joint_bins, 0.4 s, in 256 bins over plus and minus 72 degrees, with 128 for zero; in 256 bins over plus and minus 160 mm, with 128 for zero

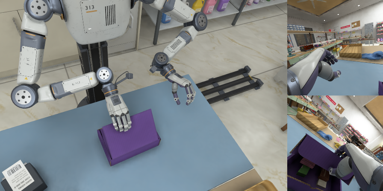R joints 38 29 -75 123 -14 -88 76, 491 -42 976, 40 1 -92, 92 2 40, 43, tips 16 19 124, 21 77 125, 4 77 125, -13 75 122, -27 76 109. L joints 20 57 -63 129 144 79 -56, 502 245 999, 72 -12 -68, -61 -58 -54, 31, tips 14 -24 125, 21 -70 126, 4 -70 126, -12 -71 121, -28 -72 109. Torso joints 800. Base. Camera 916 -237 1856, -49 31 -81, 42 90 9

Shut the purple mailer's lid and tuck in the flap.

120 130 120 126 103 133 138 73 128 130 128 128 127 128 128 126 128 128 128 127 128 126 128 139 146 123 127 136 91 104 85 128 128 128 128 128 128 128 127 128 128 128 128 128 127 128 128 128 128 128
